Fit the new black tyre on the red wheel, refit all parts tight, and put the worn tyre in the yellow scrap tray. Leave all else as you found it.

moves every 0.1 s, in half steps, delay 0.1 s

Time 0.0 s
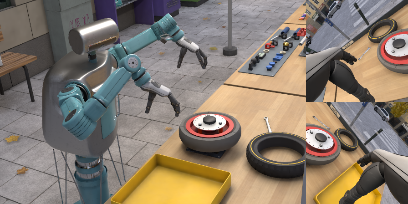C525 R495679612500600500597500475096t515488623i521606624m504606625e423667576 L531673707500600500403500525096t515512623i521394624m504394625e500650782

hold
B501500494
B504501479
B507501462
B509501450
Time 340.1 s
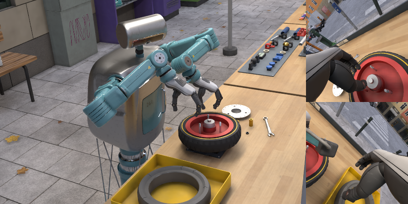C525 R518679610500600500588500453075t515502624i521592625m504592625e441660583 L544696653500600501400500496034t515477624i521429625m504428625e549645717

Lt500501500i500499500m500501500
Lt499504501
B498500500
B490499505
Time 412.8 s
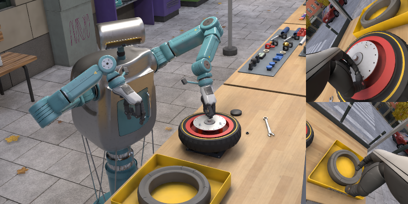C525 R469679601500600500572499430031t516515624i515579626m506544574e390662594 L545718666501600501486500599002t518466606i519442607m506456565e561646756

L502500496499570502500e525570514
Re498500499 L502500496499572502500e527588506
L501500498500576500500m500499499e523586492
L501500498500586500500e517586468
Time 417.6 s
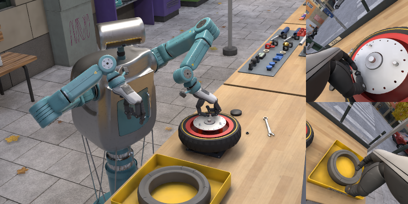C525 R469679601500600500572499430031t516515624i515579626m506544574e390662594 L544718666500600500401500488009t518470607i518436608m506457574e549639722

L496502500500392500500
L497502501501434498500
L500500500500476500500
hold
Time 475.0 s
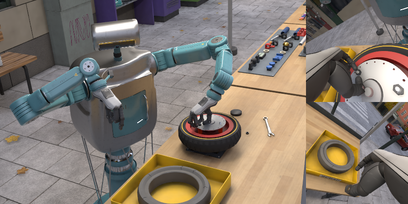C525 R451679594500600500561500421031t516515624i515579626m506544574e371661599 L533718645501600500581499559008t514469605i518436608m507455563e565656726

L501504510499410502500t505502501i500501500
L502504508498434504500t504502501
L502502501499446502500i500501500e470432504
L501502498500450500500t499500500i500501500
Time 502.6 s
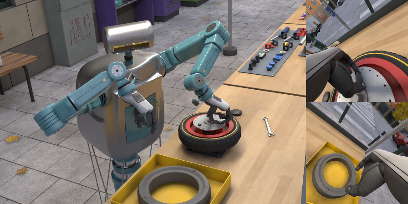C525 R479679582501600500572499430031t516515624i515579626m506544574e399661575 L555718647500600500403500525003t518467606i519442607m506456572e562638712

L503500499499616502500i501503499m500500497
L503500499500610500500m500500497e532532602
L503502499500604500500t500497499i501504499m500500497
L503502499499594502500m500500497e513524564
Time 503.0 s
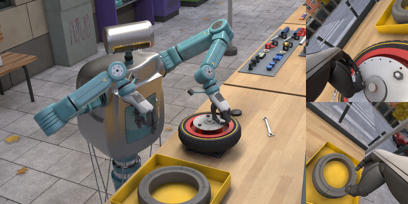C525 R480679582500600500572499430031t516515624i515579626m506544574e399661575 L555718647501600501452500588002t518466606i519442607m506456568e569644732

L503502499499582502500i500505498m500500497
L502500496499574502500e513534526
L502500496499570502500m500500497e524566515
L501500498499572502500e529588509
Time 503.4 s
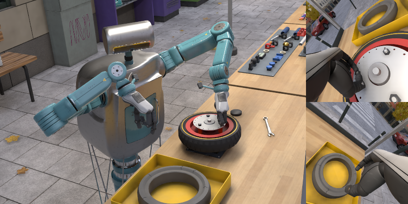C525 R479679582500600500572499430031t516515624i515579626m506544574e399661575 L555718646500600500507500600002t518466606i518443608m506456565e572651739

L501500498500574500500e523588495
L501500498500580500500e519590474
L501502498502596501500
L500502500502610501500
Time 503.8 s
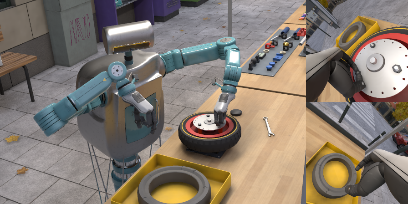C525 R479679582500600500572499430031t516515624i515579626m506544574e399661575 L555718646501600500563499578002t519466606i518442608m506456563e576669734

L498502499501616503500
L498502499501618503500
L499502502500618500500e476504391
L499502502501618498500e467490390
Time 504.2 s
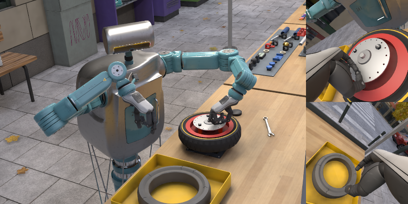C525 R480679582500600500572499430031t516515624i515579626m506544574e399661575 L554718646500600499600500503002t519466606i518442608m506456563e574673713

L499502502501618498500e461486401
L499502502501618498500e457466412
L499502502501618498500e452438426
L501500503501602498500e458438445
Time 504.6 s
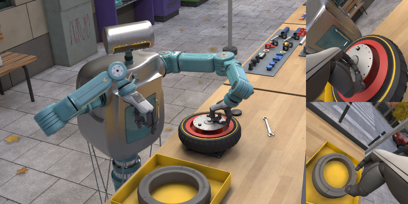C525 R480679582500600500572499430031t516515624i515579626m506544574e399661575 L554718647500600499567499426002t518466606i518442607m506456563e565666695

L502500501503560499500
hold
hold
hold
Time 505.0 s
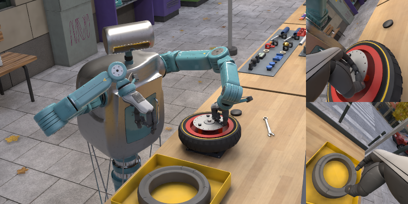C525 R480679582500600500572499431031t516515624i515579626m506544574e399661575 L554718647500600501545500411002t518466606i518442608m506456563e562662691

Lt500499500i501503498m500499500
L501500498499488502500i500501500m500499500
L501500498497446501500t500501500i500499500m500501500e515500522
L501500498498404499500t500502500i500499500m500501500
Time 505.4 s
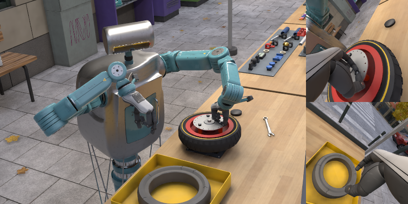C525 R479679582500600500572499430031t516515624i515579626m506544574e399661575 L554718647500600500559500419003t518466606i518441608m506455563e563662693

L504500497500384500500t500503500i500498500e537500566
L504500497501380503500t500503500i499498499
L504500497499380502500t500503500i499497500e537488598
L503500499499378502500t500501500
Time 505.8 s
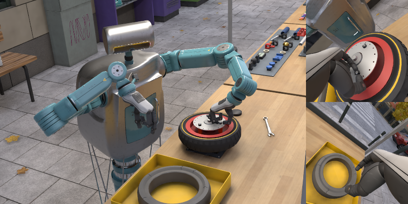C525 R480679582500600500572499430031t516515624i515579626m506544574e399661575 L555718646501600500600499492008t518470606i518438608m506456563e571661709

L502498501500378500500e522478608
L502500501499380502500i500499500m500500502
L502500501497386501500m500500505e496456589
L502500501497394501500m500500506
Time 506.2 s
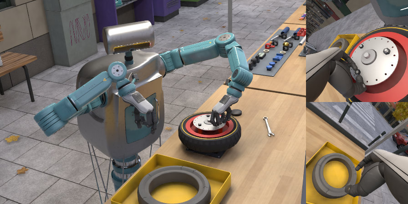C525 R480679582500600500572499430031t516515624i515579626m506544574e399661575 L556718646501600501570499572008t518470606i518437608m506456565e574655730

L501498503497414501500i500499500m500500506
L499498502499436502500m500500505e472434517
L500500500500450500500m500500504
L500500500500454500500
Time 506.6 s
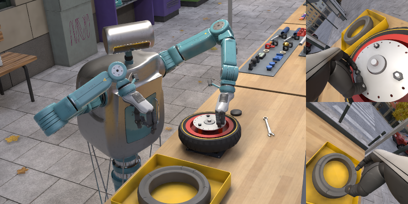C525 R480679582500600500572500430031t516515624i515579626m506544574e399661575 L556718646500600500525500597009t518470606i518436608m506457572e568641735

L499500502500456500500m500500502e462440481
L501500503500454500500e475462488
L500500500502452501500e486480492
L500498500500452500500e497496496
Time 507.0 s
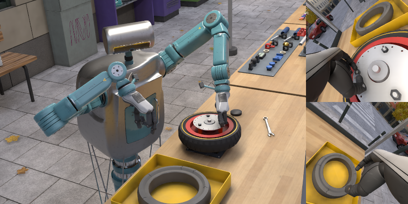C525 R480679582500600500572499430031t516515624i515579626m506544574e399661575 L556718647500600501491499600009t518470606i518436608m506457574e562631732

L500500500500452500500e512516502
L502500501497452501500e520528502
L502500501500438500500e525538488
L500500500500410500500e525546459
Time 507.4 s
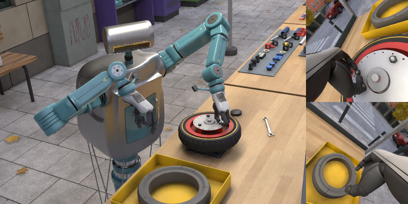C525 R480679583500600500572499431031t516515624i515579626m506544574e399661575 L556718647500600500454500589009t518470606i518436608m506457574e565637731

L499500502500388500500
L499500502500380500500
L497498501501378498500
L495502502501378498500e457494392
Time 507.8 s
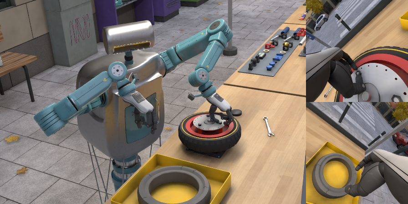C525 R480679582500600500572499430031t516515624i515579626m506544574e399661575 L556718647499600500403499525009t517470606i518436608m506457574e563638712

L496502500501380498500
L496500500500380500500e463514418
L497500501502402501500
L497500501503448499500
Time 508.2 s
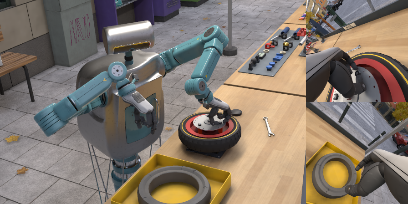C525 R480679582500600500572499430031t516515624i515579626m506544574e399661575 L555718647500600500416500445009t518470606i518436608m506457574e556641696

hold
hold
hold
L503500499500504500500t500495500i500505500
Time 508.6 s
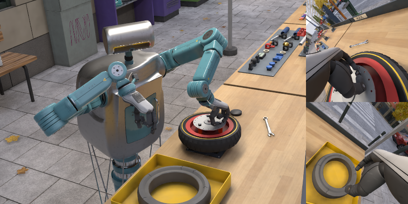C525 R480679582500600500572499430031t516515624i515579626m506544574e399661575 L554718648500600501420500440009t518470606i518436608m506457574e555641694

L502500501500508500500
L500500500500518500500t500498500i501505500
L502500501500534500500t500502500i501505500
L504502502499566502500t500501500i500501500e514482540
